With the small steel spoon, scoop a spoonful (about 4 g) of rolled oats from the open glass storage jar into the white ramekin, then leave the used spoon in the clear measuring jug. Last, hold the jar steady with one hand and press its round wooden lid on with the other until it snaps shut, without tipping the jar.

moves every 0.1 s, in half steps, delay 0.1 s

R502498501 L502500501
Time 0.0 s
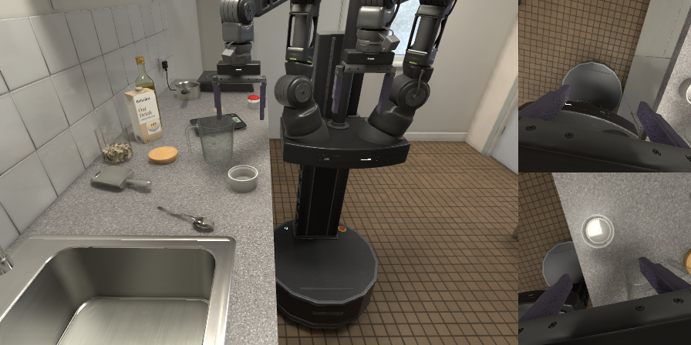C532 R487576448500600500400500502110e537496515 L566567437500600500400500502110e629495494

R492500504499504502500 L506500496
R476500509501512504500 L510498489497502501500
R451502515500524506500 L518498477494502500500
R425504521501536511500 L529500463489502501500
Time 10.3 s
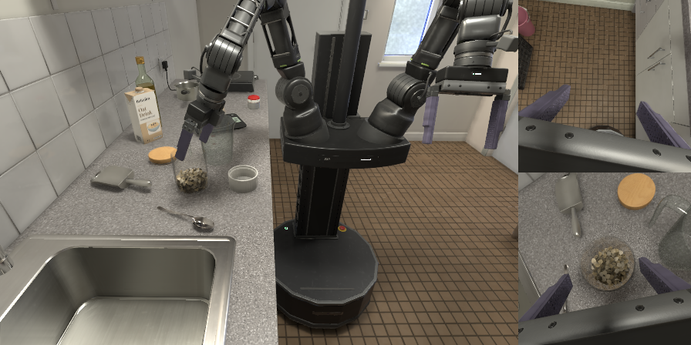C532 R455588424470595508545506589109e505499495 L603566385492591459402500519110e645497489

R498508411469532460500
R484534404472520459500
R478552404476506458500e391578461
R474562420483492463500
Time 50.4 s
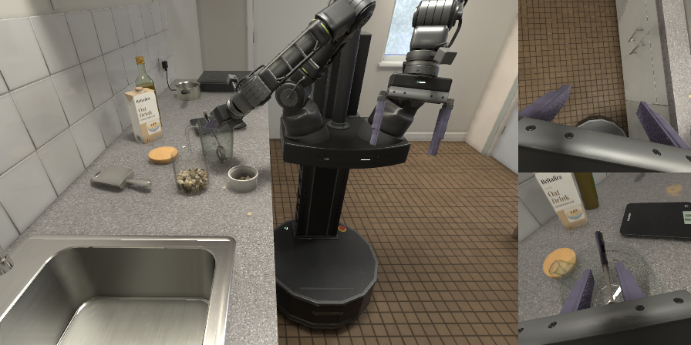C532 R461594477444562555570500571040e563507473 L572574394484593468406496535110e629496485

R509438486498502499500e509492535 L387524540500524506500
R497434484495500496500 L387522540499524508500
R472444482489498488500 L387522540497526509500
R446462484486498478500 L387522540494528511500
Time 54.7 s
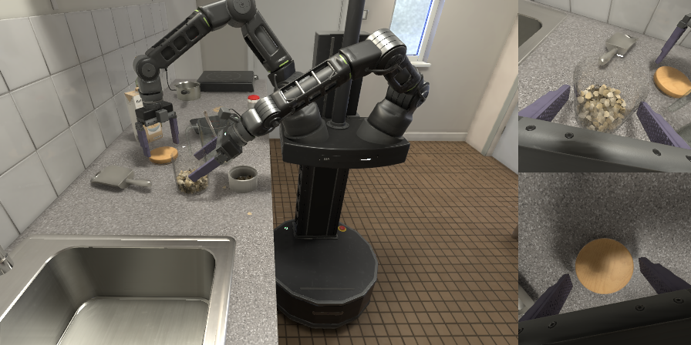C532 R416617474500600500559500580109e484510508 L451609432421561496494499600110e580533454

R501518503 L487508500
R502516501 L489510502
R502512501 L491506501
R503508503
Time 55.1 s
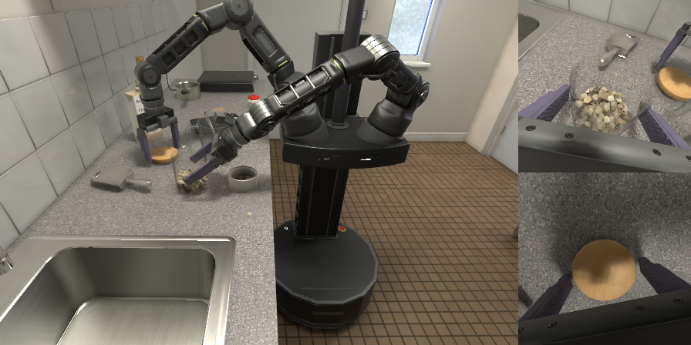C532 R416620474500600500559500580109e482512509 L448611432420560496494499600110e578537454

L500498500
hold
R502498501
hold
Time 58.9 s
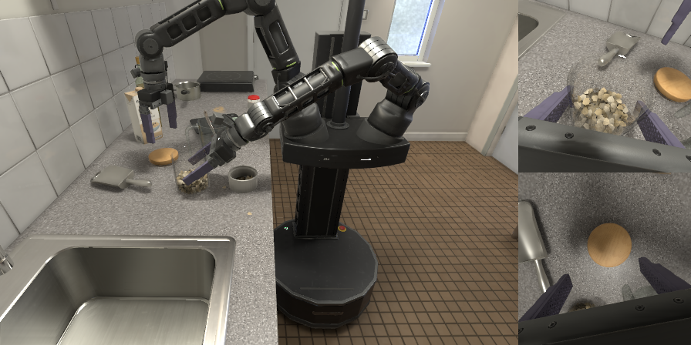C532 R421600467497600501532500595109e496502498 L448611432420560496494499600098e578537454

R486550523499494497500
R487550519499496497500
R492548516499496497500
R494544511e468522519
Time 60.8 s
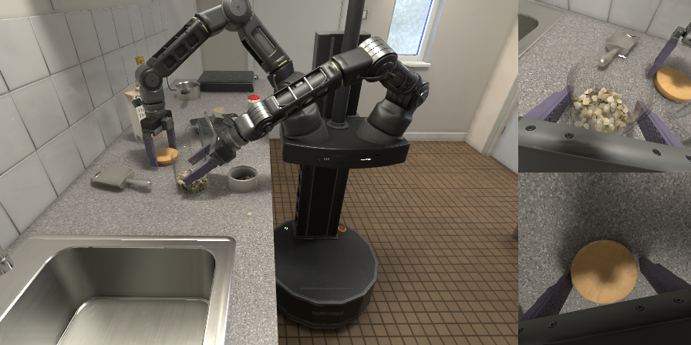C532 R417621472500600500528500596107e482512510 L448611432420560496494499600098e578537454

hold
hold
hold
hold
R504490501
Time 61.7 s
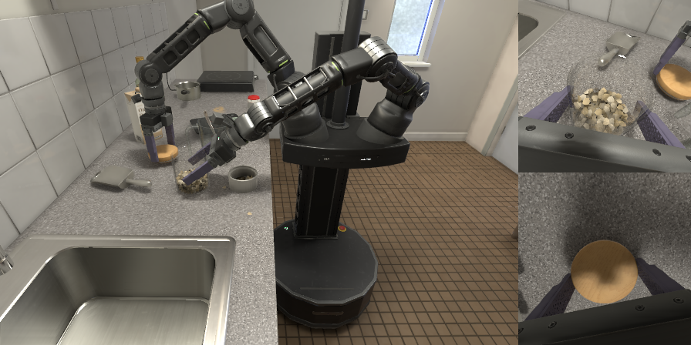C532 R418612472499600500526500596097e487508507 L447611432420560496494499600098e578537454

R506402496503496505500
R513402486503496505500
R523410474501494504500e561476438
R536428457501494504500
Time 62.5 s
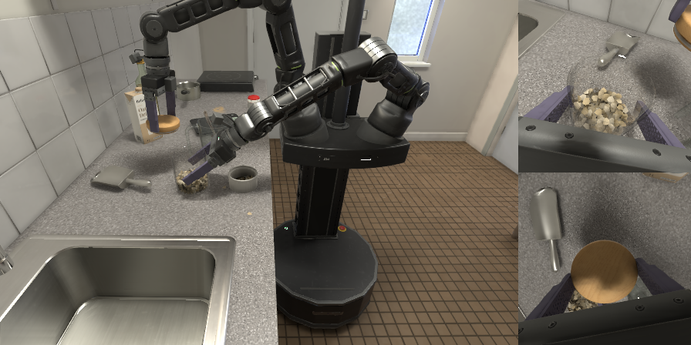C532 R430585455491600502520500598097e515498483 L447611432420560496494499600098e577537454

R567506421501496504500
R563508426501496504500
R555508436499496504500
R541506453499496502500
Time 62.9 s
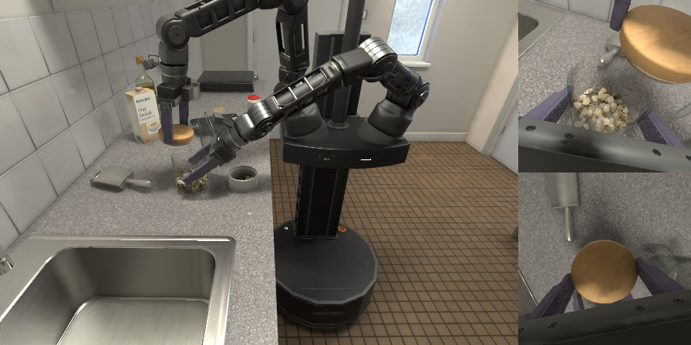C532 R445587437487599502516500599097e524498478 L447611432420560496494499600098e577537454

R527502469499498502500
R515500486
hold
hold
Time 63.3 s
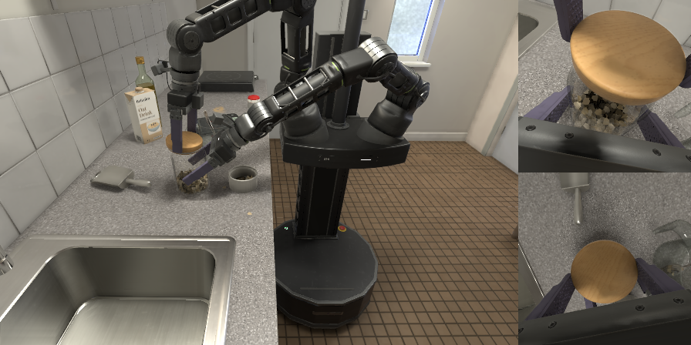C532 R449588432486599502515500599097e526498477 L448611432420560496494499600098e577537454

hold
hold
R502504501
R502512501
R502516501
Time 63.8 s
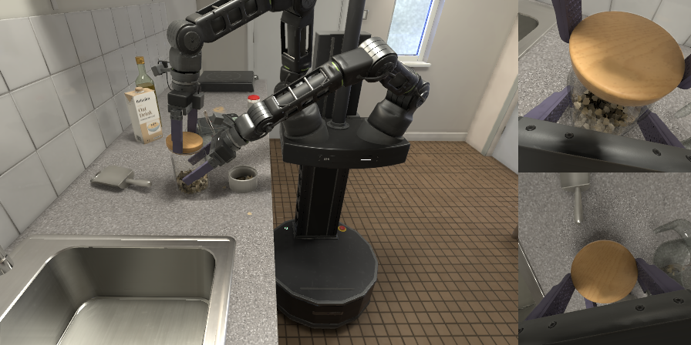C532 R449589432486599502515500599097e525499477 L448611432420560496494499600098e577537455

R504518501
R510512501
R515506501
R513502500499500496500
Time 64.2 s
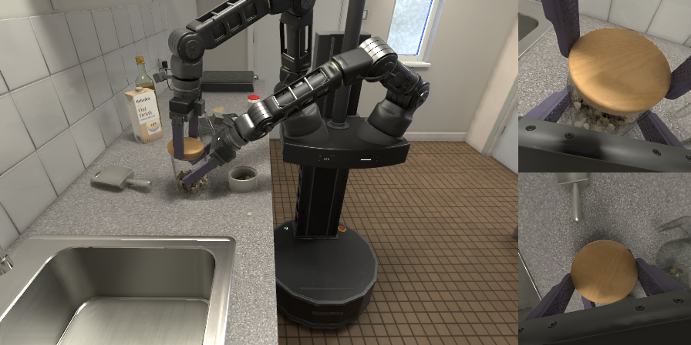C532 R450593432486599502515500599097e526499476 L448611432420560496494499600098e577537454

R506504500499500489500
R501504503497500484500
R499504504497500484500
R499504504498500489500
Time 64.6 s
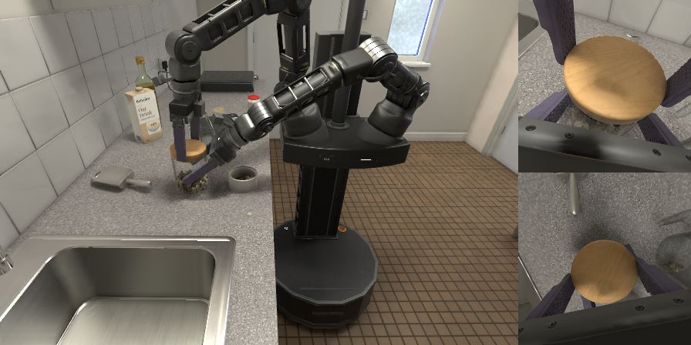C532 R450594432497600501515500599097e518499478 L448611432421561496494499600098e577537454

R499504502498500493500
R499506502
R499506502
R499510502
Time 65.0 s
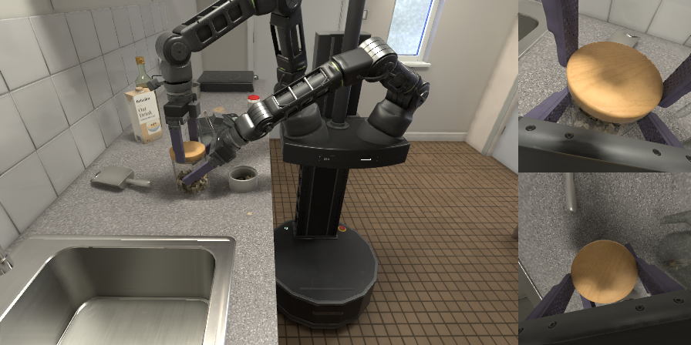C532 R450595431500600500515500599097e515500478 L448611432420560496494499600098e577537454

R499514502
R499518502
R499520502
hold
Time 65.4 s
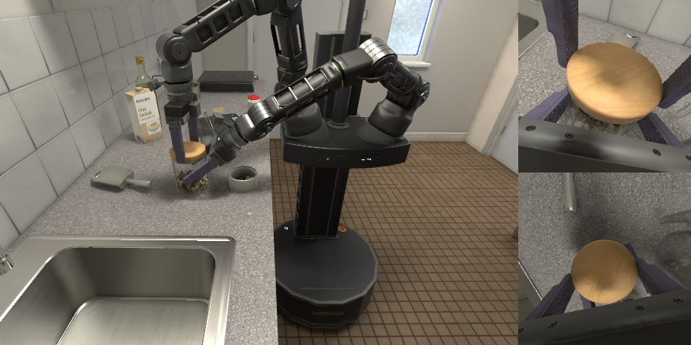C532 R450595431500600500515500599097e515500478 L448611432420560496494499600098e577538454

hold
L500500500
hold
hold
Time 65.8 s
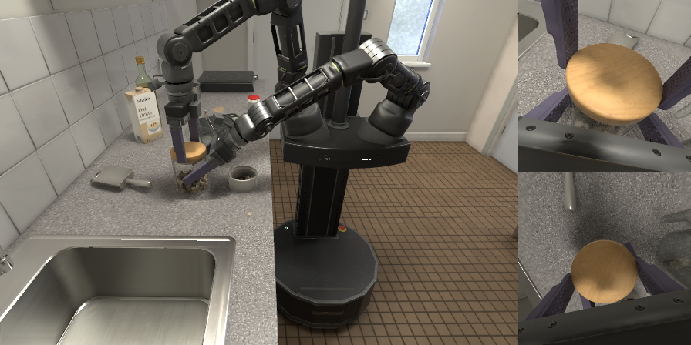C532 R450595431500600500515500599097e515500478 L447611432420560495494499600098e577538454

hold
L500500500500500500500
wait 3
R497518503500500500512 L500500500500500500512
R497516503
R497510503
R497506501
R499500502
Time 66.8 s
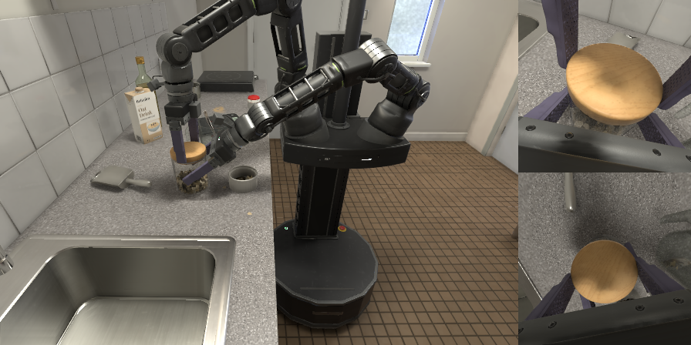C532 R450596432500600500515500599105e515500478 L447612432420560495494499600102e577538454

L506494502
R506492502 L515488505
R504494501 L528478505
R501492503 L540468505
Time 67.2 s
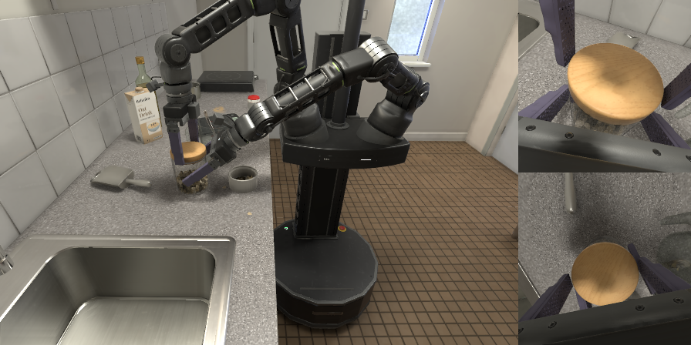C532 R450596431500600500515500599109e515500478 L450610432420560495494499600110e580534454

R501492503 L564456505499500497500
R503492503499502502500 L585452503500500494500
R503494503500512506500 L597462501501502492500
R501498503501522509500 L598480497501502490500
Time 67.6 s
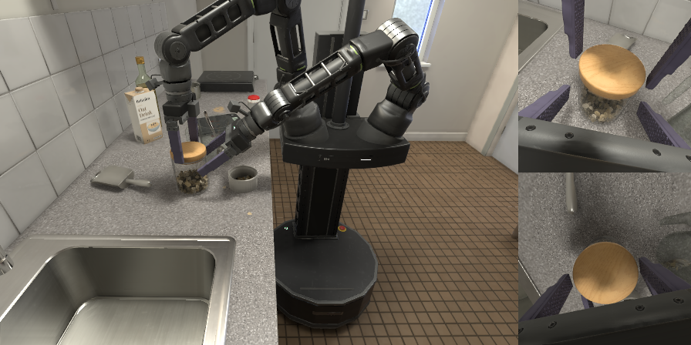C532 R450594432499600500517500599109e517499477 L464601432422562495493500600110e594521454

R499508504502528511500 L573494497501500490500
R499518504504528514500 L539500498
R496528505505520516500 L516502501
R499534504505512516500
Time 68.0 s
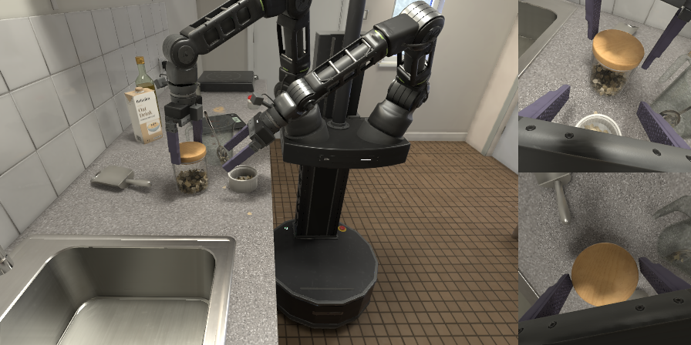C532 R449597432490599504536500593109e524501471 L477600431425566496494499600110e601516454

R501538504506506515500
R501538504506504515500
R501530504504502512500
R501520504504502508500
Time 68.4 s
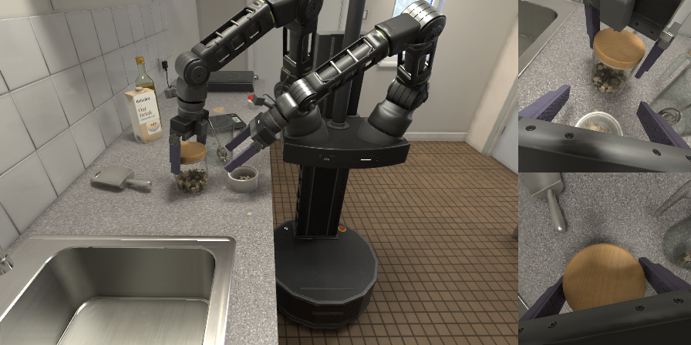C532 R449606432480598509540500591109e529504465 L477600431425566496494499600110e601516454

hold
R501500503501500503500
L501498503
R504498501
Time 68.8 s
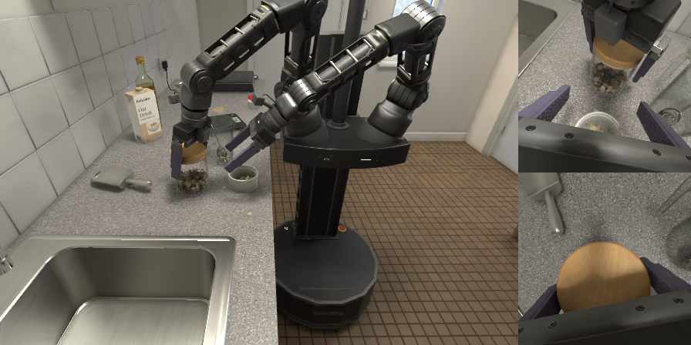C532 R448608433477597511541500591109e530504463 L477600431425566496494499600110e601516454

hold
hold
R501498503498500499475
hold
hold
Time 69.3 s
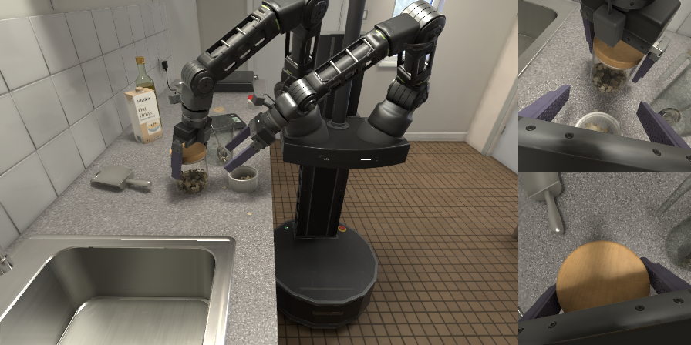C532 R448608433477597510541500591109e530504464 L477600431425566496494499600110e601516454

hold
hold
hold
hold
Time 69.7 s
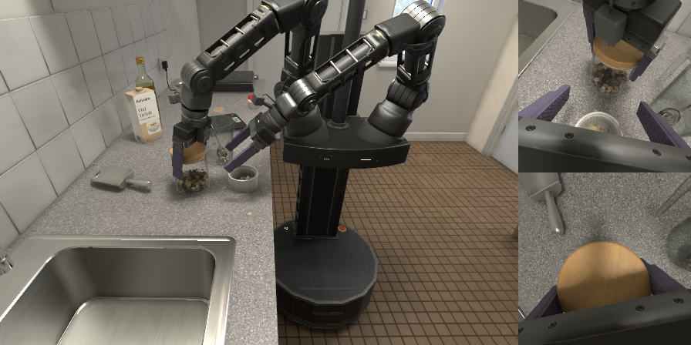C532 R448608432477597510541500591099e530504464 L477600431425566496494499600110e601516454

hold
R502494501
R502486501
R494472506
R482460515
R459454528500498500500
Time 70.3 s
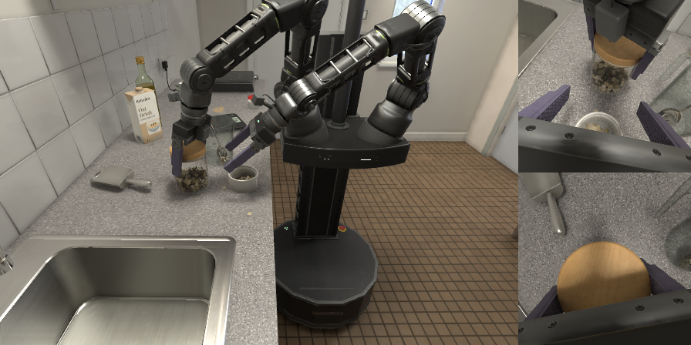C532 R447605433477597510541500591099e529503465 L477600431425566496494499600110e601516454

R435458542500496500500
R417468552
R408478560499498502500
R403484562499496502500
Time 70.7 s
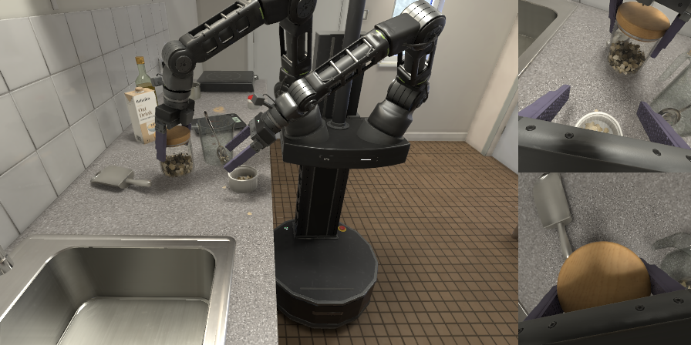C532 R432597442478597510539500592099e518502470 L477600431425566496494499600110e601516454

R404490560499496502500
R409492558
R414494555499498502500
R417496552499496502500
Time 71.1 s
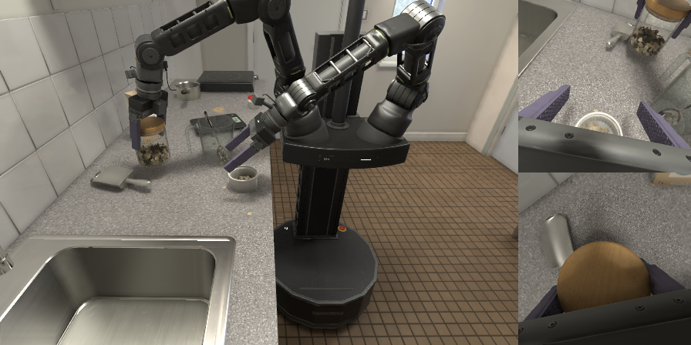C532 R410596455477597509537500593099e502506473 L477600431425566496494499600110e601516454

R418498550499496502500
R418500550
R417504552499498502500
R419512551499496502500
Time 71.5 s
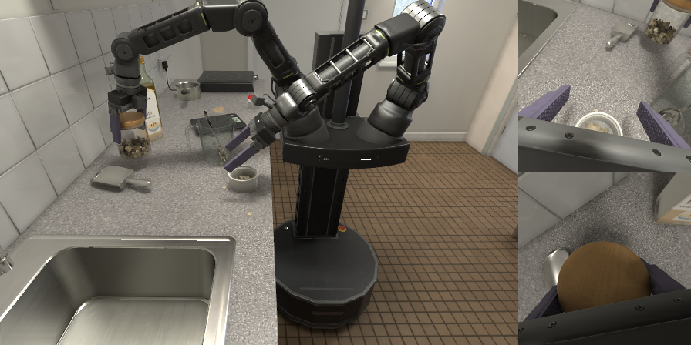C532 R391597467477597509535500594099e488515471 L477600431425566496494499600110e601516454

R425520548
R438528540500498500500
R457534528
R478532514499498502500
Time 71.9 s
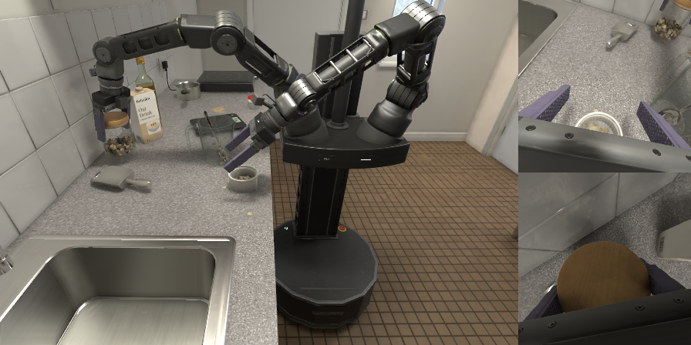C532 R375604477477597508533500594099e475527472 L477600431425566496494499600110e601516454

R494522504
R502512501
R504508501
hold
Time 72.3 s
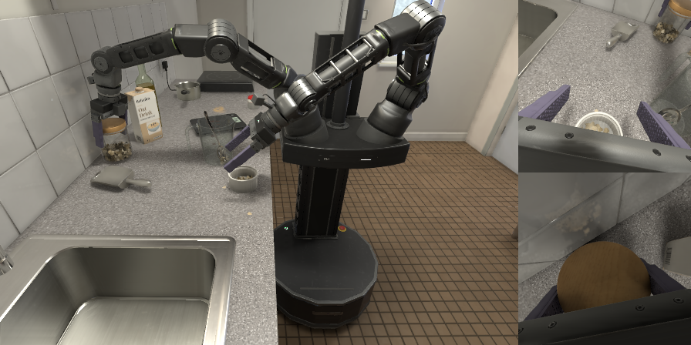C532 R373608477476597508532500595099e474528472 L477600431425566496494499600110e601516454

hold
R504502501500500500511
hold
hold
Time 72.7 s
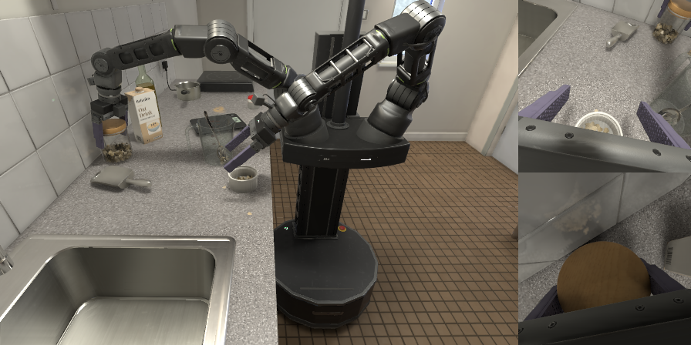C532 R374609477477597508532500595108e473529472 L477600431425566496494499600110e601516454

R502500501
R502496501
R504492501 L506494502
R506484502 L510488501
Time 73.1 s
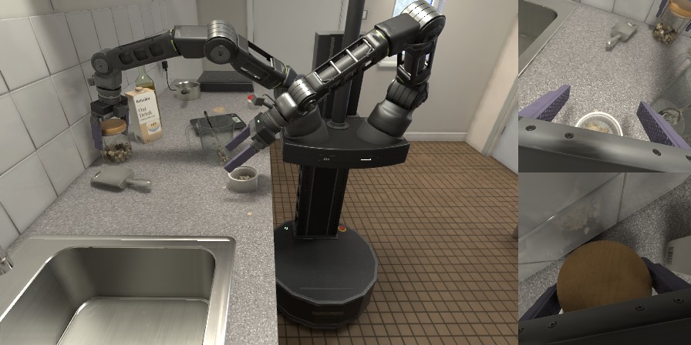C532 R374608477477597508532500595110e474528472 L477600431425566496494499600110e602516454

R508472501501500503500 L518480504
R511460499 L524474504
R513446498501500504500 L527468503
R515434499502500507500 L528468503
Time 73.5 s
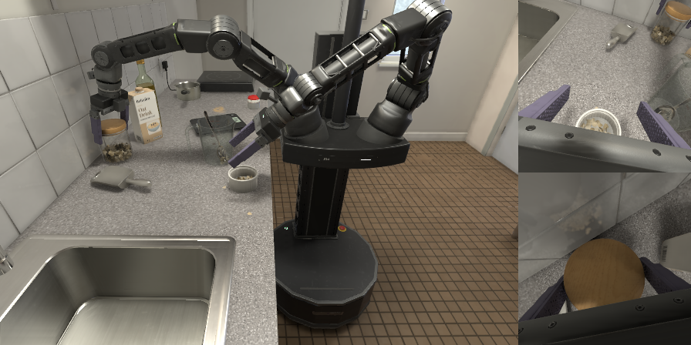C532 R376598477474596509532500595110e477524473 L482594432425566496494499600110e606513455

R518424498503500509500 L530466504
R518418496505500510500e538464500 L530466504
R516422497505500510500e535470501 L527466503
R514432496503500509500e529474508 L525472502
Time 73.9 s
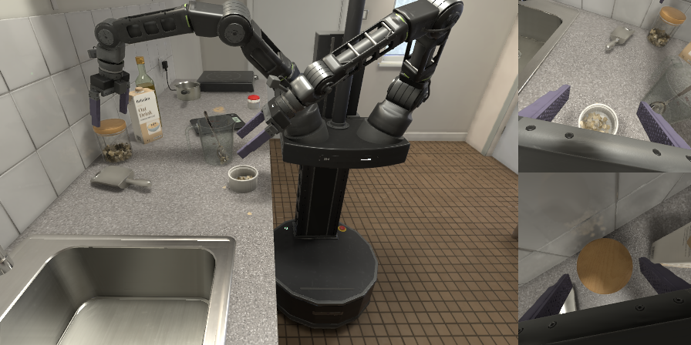C532 R378583475467594511532500595110e485515474 L487588432425566496494499600110e613509458

R513450500502500507500e521480507 L518480504
R510466501 L511486504
hold
R502494501
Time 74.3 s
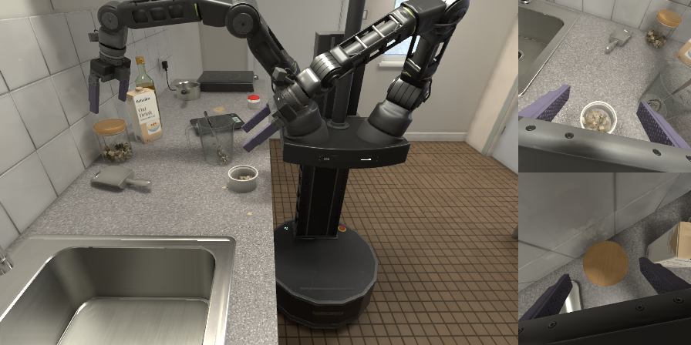C532 R380576475464593512532500595110e489512475 L490585432425566496494499600110e616507459

R502498501
L504498501
R503498503499500502500
hold
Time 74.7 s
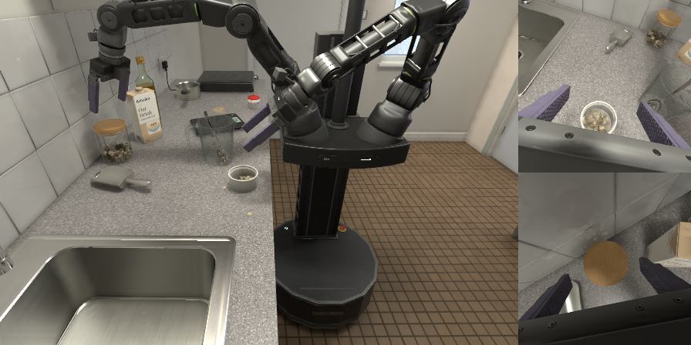C532 R380576475464592512532500595110e489512475 L490585432425566496494499600110e616507459

hold
hold
hold
hold
